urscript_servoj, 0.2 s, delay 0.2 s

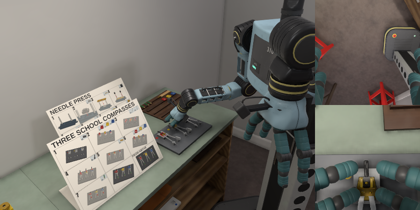R joints -16 8 -7 111 -20 -80 152, 394 -312 36, 31 -39 -87, -78 -62 0, 18, tips 19 -17 109, 19 17 109, -19 17 109, -19 -17 109. L joints 20 120 -6 105 -59 97 -80, 352 448 468, 0 0 -100, 0 -100 0, 112, tips 19 66 131, 19 -66 131, -19 -66 131, -19 66 131. Torso joints 793. Base. Camera 622 794 814, -12 -85 -51, -98 17 -5
servoj([-0.2797, 0.1474, -0.1178, 1.9418, -0.3525, -1.3897, 2.6591]) # right
rq_move(214) # right
set_thumb([0.019, -0.017, 0.109]) # right
set_index([0.019, 0.017, 0.109]) # right
set_middle([-0.019, 0.017, 0.109]) # right
set_ring([-0.019, -0.017, 0.109]) # right
servoj([0.3459, 2.0913, -0.1050, 1.8285, -1.0218, 1.6962, -1.3984]) # left
rq_move(0) # left
set_thumb([0.019, 0.066, 0.131]) # left
set_index([0.019, -0.066, 0.131]) # left
set_middle([-0.019, -0.066, 0.131]) # left
set_ring([-0.019, 0.066, 0.131]) # left
set_torso([0.793])
set_base([0.000, 0.000, 0.0000])

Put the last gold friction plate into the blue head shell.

servoj([-0.2822, 0.1988, -0.0416, 1.9961, -0.2653, -1.4199, 2.5962]) # right
set_thumb([0.019, -0.018, 0.109]) # right
set_index([0.019, 0.016, 0.109]) # right
set_middle([-0.019, 0.016, 0.109]) # right
set_ring([-0.019, -0.016, 0.109]) # right
servoj([0.3451, 2.0917, -0.1040, 1.8294, -1.0215, 1.6959, -1.3972]) # left
set_base([0.000, 0.000, 0.0004])
